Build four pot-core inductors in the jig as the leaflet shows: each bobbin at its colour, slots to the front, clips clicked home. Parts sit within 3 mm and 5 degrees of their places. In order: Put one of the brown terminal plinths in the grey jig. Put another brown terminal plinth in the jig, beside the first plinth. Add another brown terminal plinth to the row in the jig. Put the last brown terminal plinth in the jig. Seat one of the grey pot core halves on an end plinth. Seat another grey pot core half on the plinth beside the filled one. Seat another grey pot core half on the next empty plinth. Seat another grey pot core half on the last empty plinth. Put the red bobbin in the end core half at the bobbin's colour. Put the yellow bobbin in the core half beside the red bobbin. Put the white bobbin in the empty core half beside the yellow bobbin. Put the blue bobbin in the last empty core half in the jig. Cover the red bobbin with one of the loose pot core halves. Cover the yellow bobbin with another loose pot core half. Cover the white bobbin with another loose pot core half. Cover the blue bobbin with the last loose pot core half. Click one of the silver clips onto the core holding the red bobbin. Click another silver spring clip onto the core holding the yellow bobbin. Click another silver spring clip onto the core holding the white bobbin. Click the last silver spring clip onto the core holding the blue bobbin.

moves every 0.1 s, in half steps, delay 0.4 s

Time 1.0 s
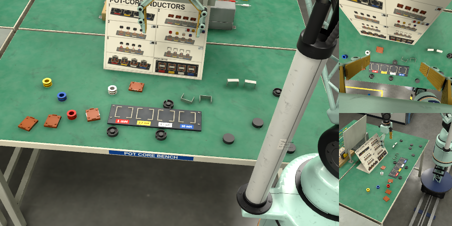C547 R511697533500600500600500492176e561532461

hold
B500501505
B500504518
B500509535
B500513550
B501515561
B502516566
B502516566
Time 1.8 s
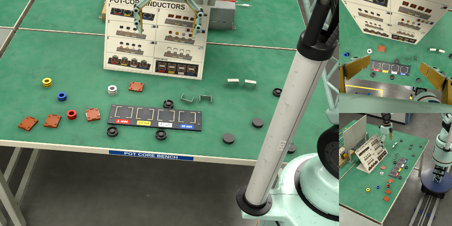C547 R508697531500600500600500494176e559532460

B502514560
B503511550
B503508535
B501504517
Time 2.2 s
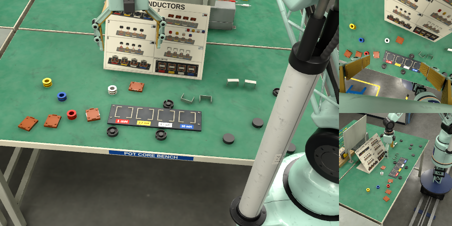C547 R472697507501600500599499514176e539533450

hold
hold
hold
hold
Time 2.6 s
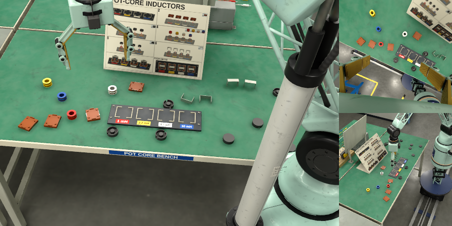C547 R451697488501600501596498527176e523533439

R481504499500488500460
R458510496500476500460
R433518495500462500460
R418522495500450500460
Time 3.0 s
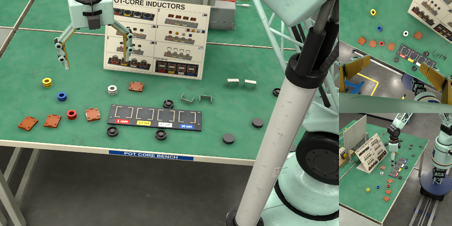C547 R452697488500600500596500527176e523532438

R407528495500444500460
R406534493502444501460
R408538494501444503460
R410542494500442504460
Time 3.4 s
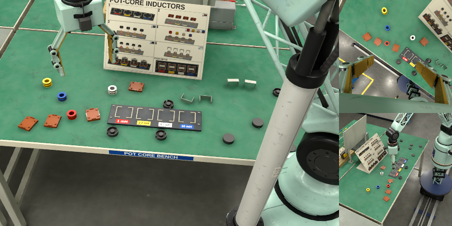C547 R441699488501600500588499548147e517536439

R415550496500442504473
R424556496500446504500
R441558496500452504500
R460556499502460505500
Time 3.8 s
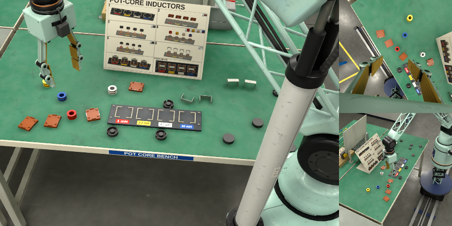C547 R421706486502600500560499580090e502548440

R478548500502472507500
R492538499500482504500
R499522502
R500510500
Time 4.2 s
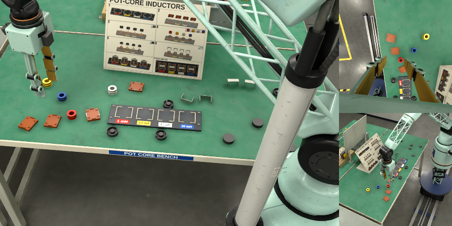C547 R406718485503600500525500597070e489561442

hold
R502502501501500503500
hold
R500500500
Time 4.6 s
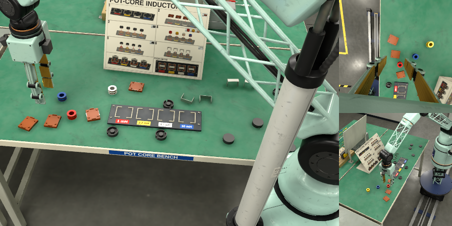C547 R404725485501600500513500599070e485567443

hold
hold
hold
R500504500
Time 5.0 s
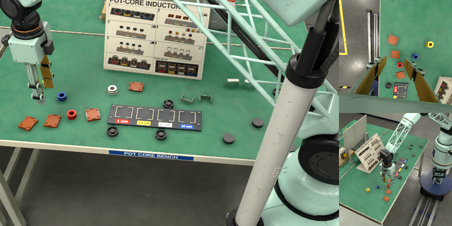C547 R404725485500600501513499599070e486566443

R500514500e500516500
R500530500e500532500
R500546500e499544502
R500552500e497548503
R500550500e497548501
R500546500e499546502
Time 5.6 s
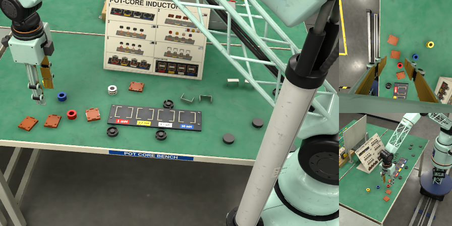C547 R404727485500600501513499599070e486567443

R500542500e500544500
R500544500e500544500
R500544500e500544500
R500542500e500544500
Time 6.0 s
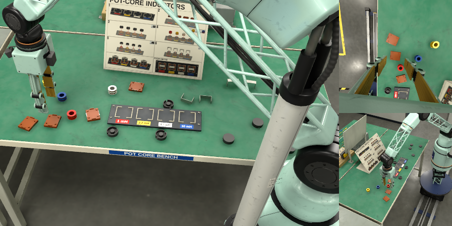C547 R404737485500600501513499599070e485577443

R500534500e503540499
R500522500e504526500
hold
R500498500
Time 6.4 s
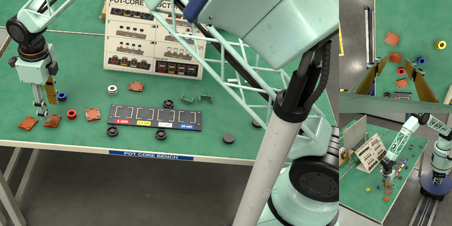C547 R404747485500600501513499599070e485587443

hold
hold
R500520500
R500536500
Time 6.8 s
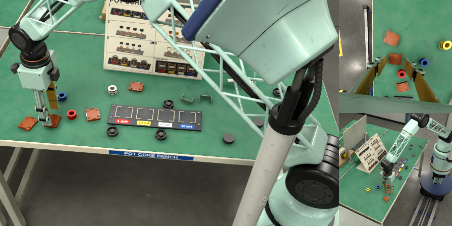C547 R404752485500600501513499599070e486592443

R500538500
R500522500
R500508500
hold
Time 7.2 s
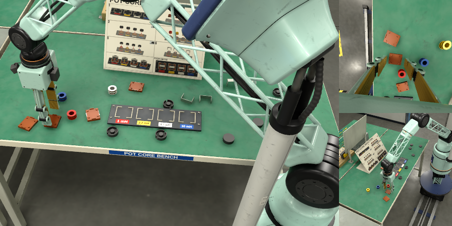C547 R404752485500600501513499599070e485593443

hold
R500500500500500500471
hold
hold
